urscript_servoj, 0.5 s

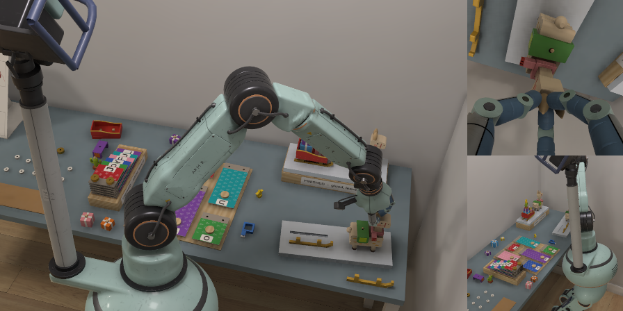R joints 67 31 101 32 29 -87, 250 -527 174, 26 -24 -94, 96 -3 27, 6, tips 0 -13 146, 8 5 146, -9 6 146. Torso joints 272. Base. Camera -800 -402 1354, 69 18 -70, 25 -97 -1
servoj([1.1635, 0.5338, 1.7644, 0.5534, 0.5092, -1.5225])
rq_move(243)
set_thumb([0.000, -0.013, 0.146])
set_index([0.008, 0.005, 0.146])
set_middle([-0.009, 0.006, 0.146])
set_torso([0.272])
set_base([0.000, 0.000, 0.0000])

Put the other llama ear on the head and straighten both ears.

servoj([1.1302, 0.6072, 1.5756, 0.2676, 0.7453, -1.3019])
rq_move(234)
set_thumb([0.000, 0.008, 0.134])
set_index([-0.014, -0.008, 0.128])
set_middle([0.016, -0.010, 0.126])
